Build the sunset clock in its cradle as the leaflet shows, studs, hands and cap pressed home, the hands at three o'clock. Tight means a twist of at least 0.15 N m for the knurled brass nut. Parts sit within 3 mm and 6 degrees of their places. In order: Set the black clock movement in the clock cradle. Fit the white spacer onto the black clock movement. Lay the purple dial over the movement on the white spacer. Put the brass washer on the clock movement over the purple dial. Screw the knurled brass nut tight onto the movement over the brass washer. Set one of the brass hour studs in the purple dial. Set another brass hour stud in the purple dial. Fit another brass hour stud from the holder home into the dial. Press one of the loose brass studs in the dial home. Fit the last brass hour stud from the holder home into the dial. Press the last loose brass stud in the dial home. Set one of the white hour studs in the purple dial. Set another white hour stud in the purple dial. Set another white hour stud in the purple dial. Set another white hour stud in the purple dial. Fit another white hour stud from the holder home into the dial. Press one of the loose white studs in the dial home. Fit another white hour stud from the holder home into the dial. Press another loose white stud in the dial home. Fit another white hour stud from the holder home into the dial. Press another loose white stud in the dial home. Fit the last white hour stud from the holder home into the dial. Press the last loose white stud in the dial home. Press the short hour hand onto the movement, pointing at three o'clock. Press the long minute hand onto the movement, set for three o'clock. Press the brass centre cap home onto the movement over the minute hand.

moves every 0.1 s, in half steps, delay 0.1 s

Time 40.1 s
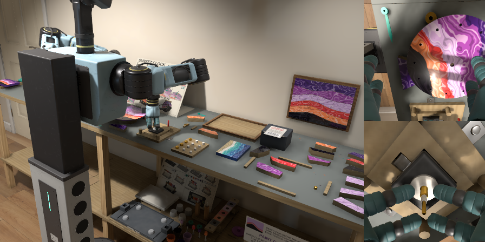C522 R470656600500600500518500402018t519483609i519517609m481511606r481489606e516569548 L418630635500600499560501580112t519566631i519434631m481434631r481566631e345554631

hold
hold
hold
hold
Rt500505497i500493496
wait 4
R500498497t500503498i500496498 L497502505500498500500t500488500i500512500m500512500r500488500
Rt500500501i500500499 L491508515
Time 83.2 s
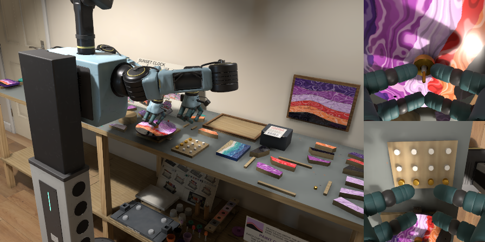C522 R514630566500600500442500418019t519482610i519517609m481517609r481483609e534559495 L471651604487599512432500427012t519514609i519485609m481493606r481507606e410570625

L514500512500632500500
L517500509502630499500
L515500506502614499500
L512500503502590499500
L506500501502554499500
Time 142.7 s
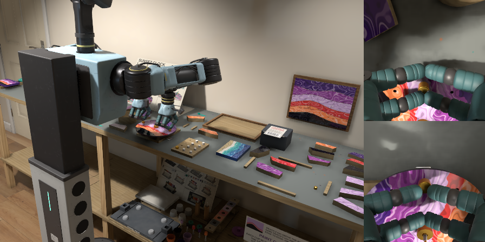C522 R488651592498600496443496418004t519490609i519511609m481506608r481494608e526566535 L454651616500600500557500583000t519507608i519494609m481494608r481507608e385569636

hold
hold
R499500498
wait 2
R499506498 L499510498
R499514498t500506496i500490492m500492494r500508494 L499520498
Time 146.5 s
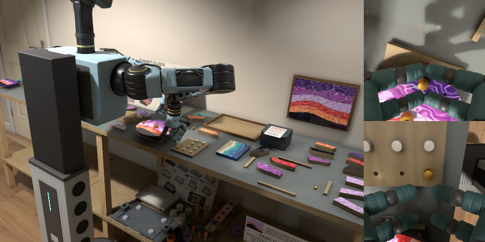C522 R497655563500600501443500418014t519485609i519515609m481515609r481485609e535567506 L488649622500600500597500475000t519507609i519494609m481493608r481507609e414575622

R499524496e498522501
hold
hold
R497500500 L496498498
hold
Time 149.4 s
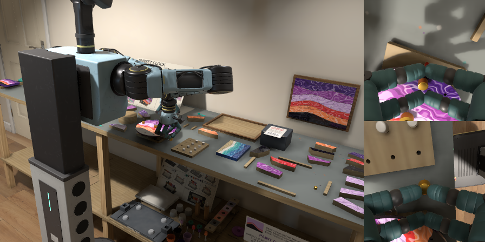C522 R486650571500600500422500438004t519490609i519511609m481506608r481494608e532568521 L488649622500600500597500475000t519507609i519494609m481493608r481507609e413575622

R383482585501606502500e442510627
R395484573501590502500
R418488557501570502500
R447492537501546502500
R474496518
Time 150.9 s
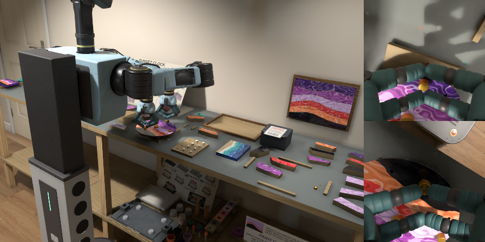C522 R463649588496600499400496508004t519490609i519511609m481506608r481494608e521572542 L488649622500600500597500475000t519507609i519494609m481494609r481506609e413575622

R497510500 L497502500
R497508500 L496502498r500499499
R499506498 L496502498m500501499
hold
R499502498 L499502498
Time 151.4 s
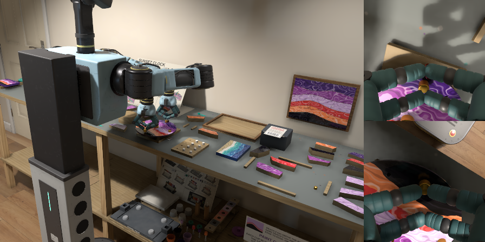C522 R463651588495600499400496508004t519490609i519511609m481506608r481494608e521573542 L488650622500600500597500475000t519507609i519494609m481494609r481507609e413575622

R499502498 L499502498
R499502498 L499502498
R499504498 L497502500
R499504498 Lm500502499
R499504498 L497502500
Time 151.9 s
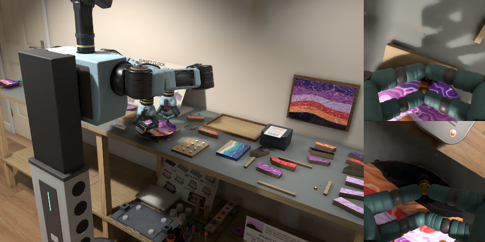C522 R463651588495600499400496508004t519490609i519511609m481506608r481494608e521573542 L488651623500600500597500475000t519507609i519494609m481493609r481507609e414576622

hold
Rt500504498i500492495
R499500498 L498500497
hold
hold
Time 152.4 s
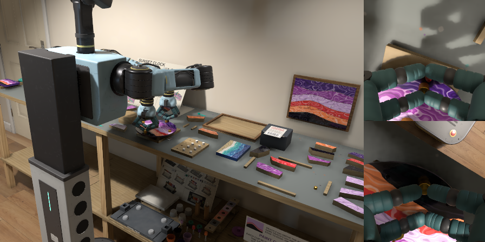C522 R463652588496600499400496508004t519490609i519511609m481506608r481494608e521573542 L488651622500600500597500475000t519507609i519494609m481494609r481507609e414576621

hold
R497508500t500505497i500491493m500494496r500506495 L499508498
R497516500t500507495i500488490m500490493r500510492 L499518498
R499522498t500508495i500487489m500490492 L499526498r500498499
R499526498r500510492 L497532500
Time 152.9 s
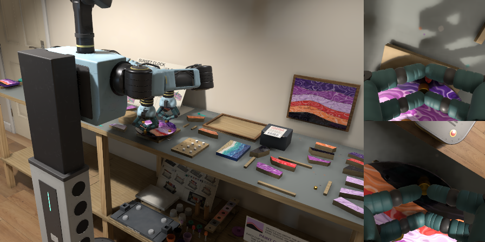C522 R463653588496600499400496508004t519490608i519511608m481505608r481495608e521574542 L488652622500600500597500475000t519507609i519494609m481494607r481506607e414577621

R499526498t500508495i500487491 L497532500m500501501r500499501
hold
R500518500 L498518501m500500503
R500510500 L498508501r500500504
R500504500 L498498501
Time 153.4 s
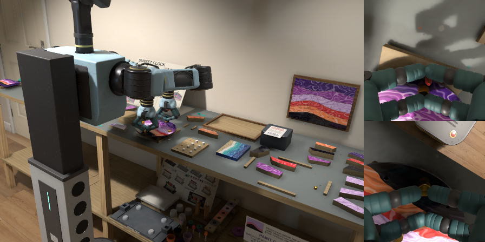C522 R463653588495600498400496508005t519490606i519511607m481505608r481495608e521574543 L488653622500600499597500475000t519507609i519494609m481494604r481506604e414578620

R499498498 L497488500
R499498498 Lm500499503
L497492500
L497496500502500499500m500501500
R499500498
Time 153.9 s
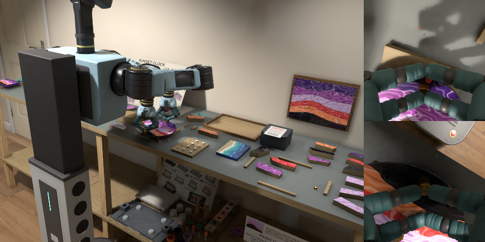C522 R463652588495600498400496508004t519490608i519511608m481505608r481495608e521574542 L488652622500600500597500475000t519507609i519494609m481493608r481507608e414576621

hold
Rt500506496i500490493m500493494r500508494 L496494498
Rt500502499i500497498m500497498r500503498 L492478499r500498499
R499500498t500499500i500501500m500501500r500499500 L478458502500496500500
R499498498t500497500i500504500m500503500r500497500 L448448508500482500500
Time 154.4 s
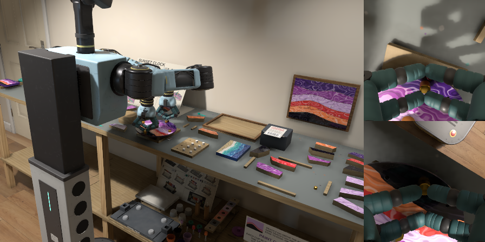C522 R463652588495600499400496508005t519490608i519511609m481506608r481494608e521574542 L486648623500600500597500475000t519507609i519494609m481493608r481507608e412574623

R499496498t500495500i500505500m500504500r500495500 L414448514500462500500m500502499e420456553
R500480497t500497500m500505499r500495499 L381454520500440500500
R510464490500496500500t500498500i500501500m500506500r500494500 L358462523498424501500
R539462469500480500500t500499501m500505501r500495501 L346468525498420501500m500502500
R572472446500462497500 L343470524497420502500
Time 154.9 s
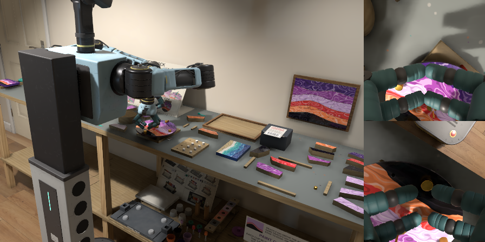C522 R466648586495600499400496504013t519486608i519515609m481513608r481487608e524571539 L461639627501600501598498519000t519507609i519494609m481493608r481507608e387565635

R598490428502446496500 L345470523497422502500
R612504416502436496500 L346470522498422504500e349484499
R620514413502430496500 L352472522498426504500e358486485
R619520411502430496500e532492363 L361474521500430503500
R611528418502434496500e519498373 L387480518498444501500
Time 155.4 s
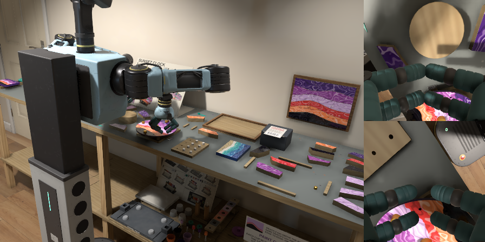C522 R490648570498600500409498458013t519485609i519515608m481514609r481486609e535568512 L429632633501600501572499569000t519507609i519494609m481494609r481507608e353561635

R599536425501442494500 L416484513498458501500
R572544446499460496500 L452492507498476504500
R545546467
R522542485
R508534494
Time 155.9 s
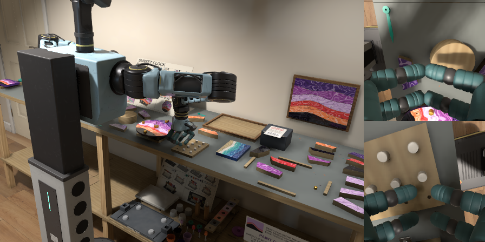C522 R505657559500600500424500435013t519485609i519515608m481514609r481486609e535570496 L418630635500600500558500582000t519507609i519494609m481494609r481507608e342562631

R500520497
hold
R498502497
hold
L499500498
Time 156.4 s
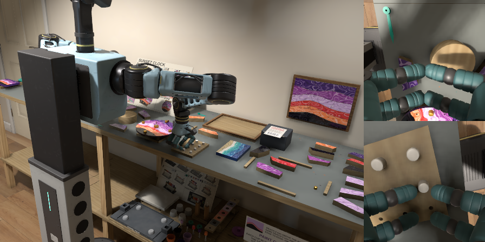C522 R505660559500600500424500435013t519485609i519515608m481514609r481486609e535571497 L418630635500600500558500582000t519507609i519494609m481494609r481507608e342562631

hold
hold
hold
R500498497
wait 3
Rt500505500i500496500m500495500r500505500
hold
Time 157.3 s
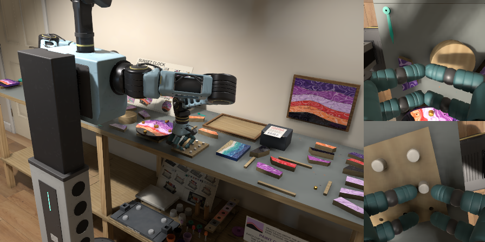C522 R505660558500600500424500435013t519485609i519514608m481514609r481486609e535571497 L418630635500600500558500582000t519507609i519494609m481494609r481507608e342562631

Rt500505500i500496500r500505500
Rt500505500i500496500m500495500r500505500
Rt500500499i500500501m500495500r500505500
Rt500499499r500505500
R499502498t500502499i500499499m500500499r500500499
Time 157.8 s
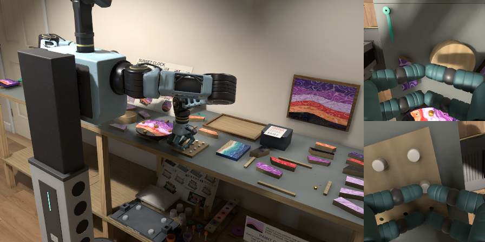C522 R505659559500600500424500435004t519490609i519511609m481507609r481493609e535571497 L418630635500600500558500582000t519507609i519494609m481494609r481507608e342562631

Rt500504499i500496498m500498498r500502498
R499500498i500496498m500497497r500502497
R499492498i500496498
R497484500t500503499i500496498r500503498
R490468503t500503498m500497498r500504498 Lm500501499
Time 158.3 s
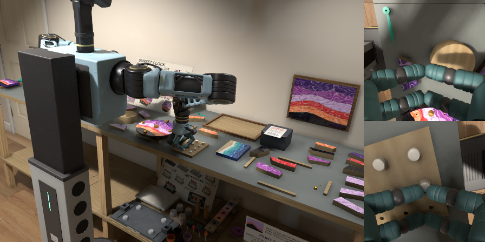C522 R505658559500600500424500435002t519492609i519510609m481506608r481494608e535571497 L418630635500600500558500582000t519507609i519494609m481494609r481507608e342562631

R476458514501498502500t500504497i500494496m500496497r500504497
R448456534501494502500m500495497r500505497e502482552
R421460552500488500500e496480592
R402468567500484500500
R393476571500484500500
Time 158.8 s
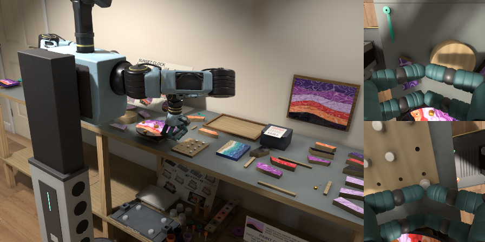C522 R493650567500600500428500431002t519492609i519510609m481506608r481494608e535567509 L418630634500600500558500582000t519507609i519494609m481493608r481507608e342562631

R391482571500484500500
R391482571501484502500
R392482570501484502500
R391484571501484502500e438502612
R392488570501484502500e429504607
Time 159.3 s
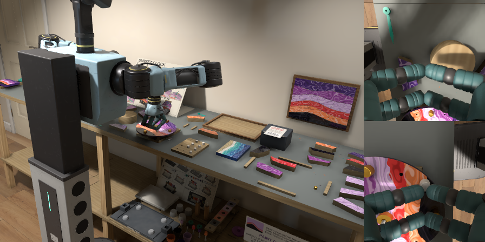C522 R469646583501600499437500423002t519492609i519510609m481506608r481494608e525568537 L417630635500600500558500582000t519507609i519494609m481493608r481507608e342562631

R397492566501484502500e426506594
R417504553501488502500e436510571
R440512537e452512548
R468512520e473512524 Lm500502499
hold
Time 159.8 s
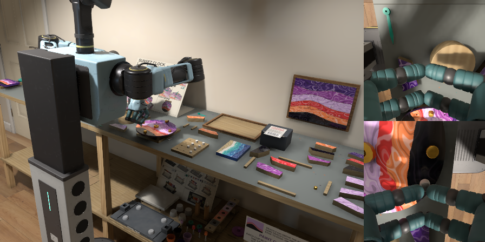C522 R452647595501600499443499418002t519492609i519510609m481506608r481494608e511570553 L417630635500600500558500582000t519507609i519494609m481494608r481507608e342563631

hold
hold
hold
hold
hold
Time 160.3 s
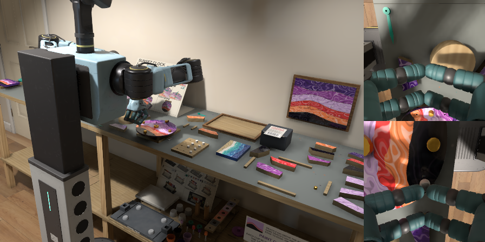C522 R452647595500600499443500418002t519492609i519510609m481506608r481494608e511570553 L417630635500600500558500582000t519507609i519494609m481494608r481507608e342562631

R502500496
hold
hold
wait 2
R502504499497500500500
R500508500493500498500
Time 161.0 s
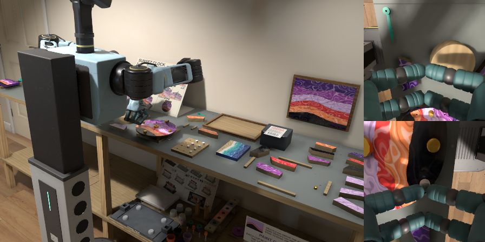C522 R452647595500600499443499418002t519492609i519510609m481506608r481494608e511570553 L417630635500600500558500582000t519507609i519494609m481494608r481507608e342562631

R500512500490500497500
R500512500492500496500
R500512500
R500512497 Lm500501499
R500510497500500500500
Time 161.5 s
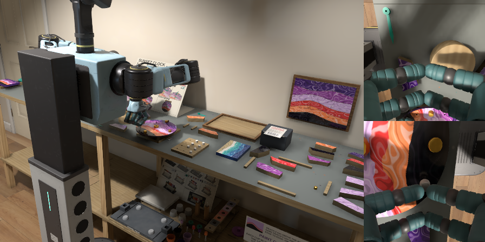C522 R452650595502600494443496418002t519492609i519510609m481506608r481494608e509572555 L417630635500600500558500582000t519507609i519494609m481494608r481507608e342562631

hold
R502504499
hold
R500504497
hold
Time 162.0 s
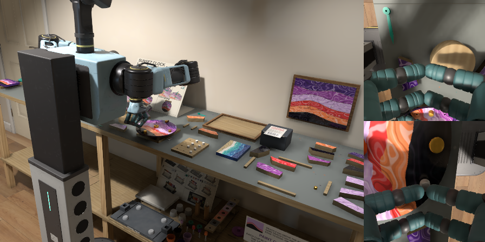C522 R452651595502600494443496418002t519492609i519510609m481506608r481494608e509573555 L417630635500600500558500582000t519507609i519494609m481493608r481507608e342562631

R500504497
R500504497
R500504497
R500504497 Lm500502499
R500504497
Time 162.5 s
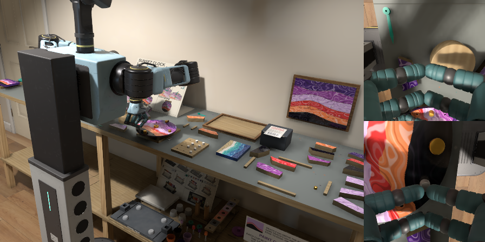C522 R452652595502600494443496418002t519492609i519510609m481506608r481494608e508573555 L417630635500600500558500582000t519507609i519494609m481494608r481507608e342562631

R500500497
hold
hold
hold
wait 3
R500498497499500498500
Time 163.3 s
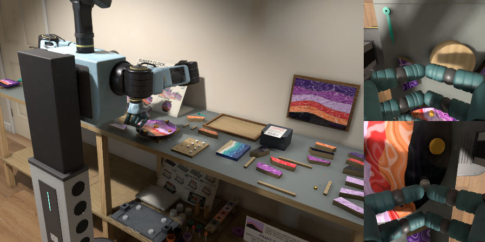C522 R452652595502600494443496418002t519492608i519510609m481506608r481494608e508573555 L417630635500600500558500582000t519507609i519494609m481494608r481507608e342562631

R500498497496500495500
R500500497497500492500
hold
hold
R502502496
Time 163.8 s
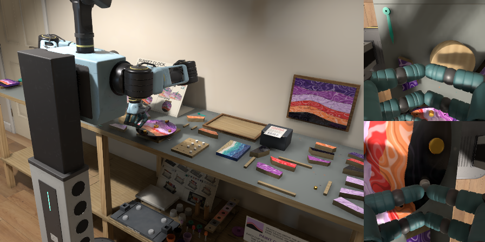C522 R452652595506600492443497418002t519492608i519510609m481506608r481494608e507573556 L417630635500600500558500582000t519507609i519494609m481494608r481507608e342562631

hold
R500502497
R500504497
Rt500505497i500494497
R500500497
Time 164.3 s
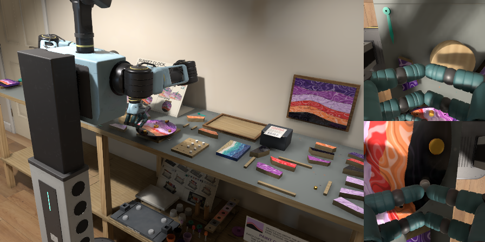C522 R452652595506599492443497418002t519492608i519510609m481506608r481494608e507573556 L417630635500600500558500582000t519507609i519494609m481494608r481507608e342562631

hold
hold
hold
R500500497
hold
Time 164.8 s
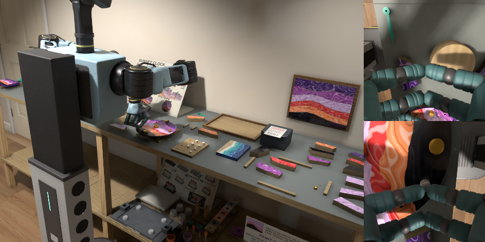C522 R452652595506599492443497418001t519493608i519510609m481506608r481494608e507573556 L417630635500600500558500582000t519507609i519494609m481494608r481507608e342562631

R500500497500500500500
R500500497496500498500
R500498497493500495500
hold
R499500498498500497500
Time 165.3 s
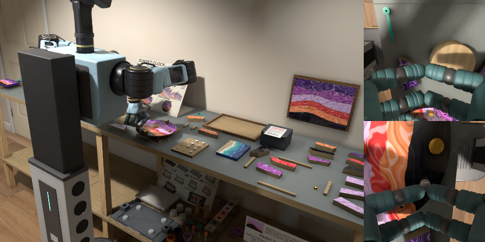C522 R452652595508599489443495418001t519493609i519510610m481506608r481494608e505573557 L417630635500600500558500582000t519507609i519494609m481494608r481507608e342562631

R500500497499500498500 Lm500501499
R500502497
hold
R500502497
R500504497
hold
R500500497
hold
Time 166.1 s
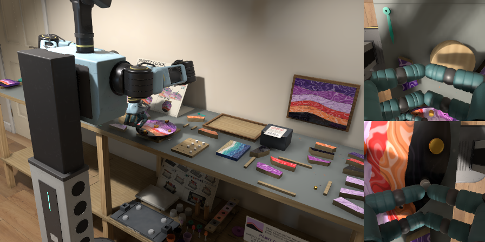C522 R452652595509599488443495418001t519493608i519510610m481506608r481494608e505573558 L417630635500600500558500582000t519507609i519494609m481493608r481507608e342562631

Lm500502499
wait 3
R499490498
R499482498
R499476498
R500478497t500503498i500492495
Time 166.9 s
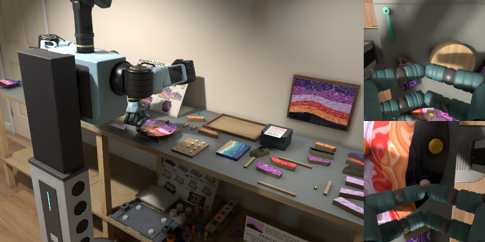C522 R452650595509599488443495418001t519493608i519511610m481506608r481494608e505572557 L417630635500600500558500582000t519507609i519494609m481494608r481507608e342562631

R500484497
hold
hold
hold
R500500497497500500500
R499504498490500500500
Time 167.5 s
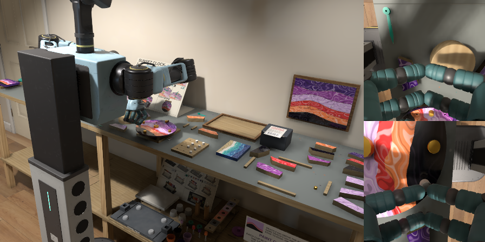C522 R452648595509599488443495418001t519493608i519510610m481506608r481494608e505571557 L417630635500600500558500582000t519507609i519494609m481494608r481507608e342562631

R499510498483500501500
R499512498483500501500
R499514498487500500500
R500512497492500499500i500492493
R500508497
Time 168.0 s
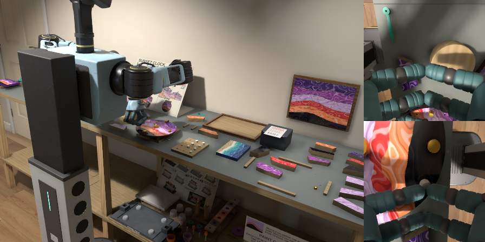C522 R451651595508597477443486419001t519493608i519510610m481506608r481494608e501574559 L417630635500600500558500582000t519507609i519494609m481494608r481507608e342562631

R502506496
hold
R500504497
hold
R500502497
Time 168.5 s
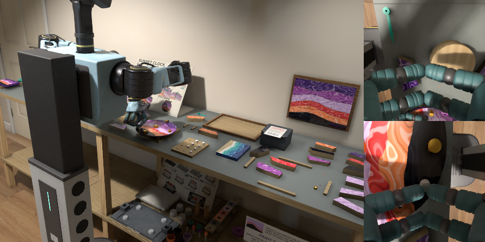C522 R452652595509597476443485419001t519492609i519510610m481506608r481494608e501575560 L417630635500600500558500582000t519507609i519494609m481494608r481507608e342562631

R500502497
R500504497
R500504497
R500504497
hold
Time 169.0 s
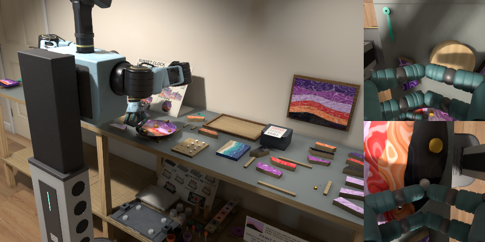C522 R452653595509597476443485419001t519492609i519510610m481506608r481494608e501575560 L417630635500600500558500582000t519507609i519494609m481494608r481507608e342562631

hold
R500502497502500499500
R500498497502500496500
R500496497502500493500
R500496497502500493500
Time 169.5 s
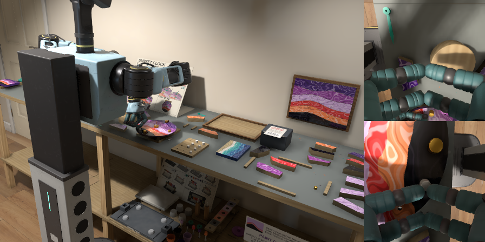C522 R452653595510597477442487419001t519493609i519510609m481506608r481494608e500575560 L417630635500600500558500582000t519507609i519494609m481494608r481507608e342562631

R502498496501500494500
R502500496
hold
R500502497
hold
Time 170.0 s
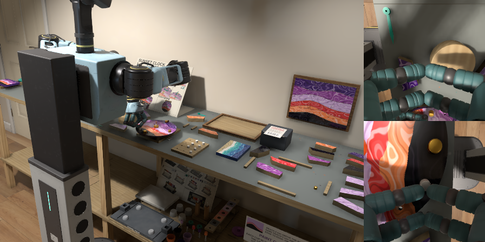C522 R452653595513596477442489419001t519492609i519510609m481506608r481494608e499574560 L417630635500600500558500582000t519507609i519494609m481494608r481507608e342562631

R500502497
R500502497
hold
hold
R500500497
